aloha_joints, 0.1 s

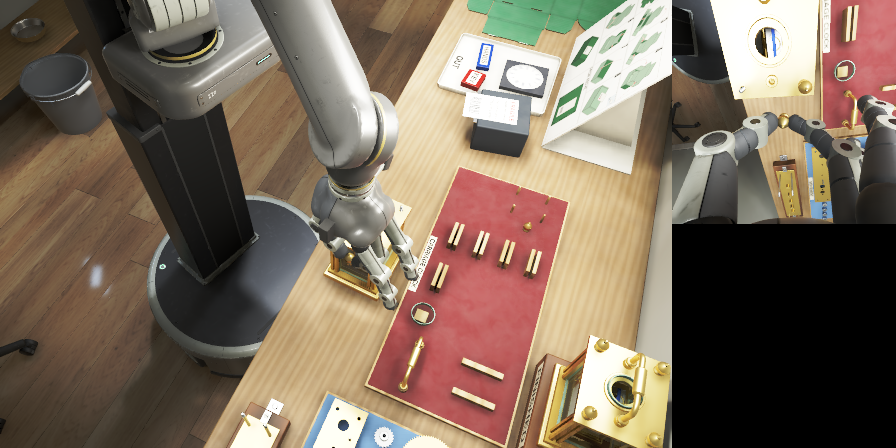R joints 17 25 8 116 -17 45 -23, 529 -82 172, 0 0 -100, 99 10 0, 10, tips 0 -19 176, 30 95 177, 0 15 178, -30 94 176. Torso joints 872. Base. Camera 799 -410 885, -38 41 -83, 75 66 -1
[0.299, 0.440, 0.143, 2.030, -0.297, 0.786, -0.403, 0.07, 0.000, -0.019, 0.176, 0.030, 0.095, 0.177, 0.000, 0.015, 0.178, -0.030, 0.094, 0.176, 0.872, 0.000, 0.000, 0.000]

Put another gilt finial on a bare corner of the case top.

[0.358, 0.407, 0.220, 2.073, -0.337, 0.782, -0.675, 0.00, 0.000, -0.011, 0.173, 0.030, 0.095, 0.176, 0.000, 0.004, 0.174, -0.030, 0.094, 0.176, 0.872, 0.000, 0.000, 0.000]
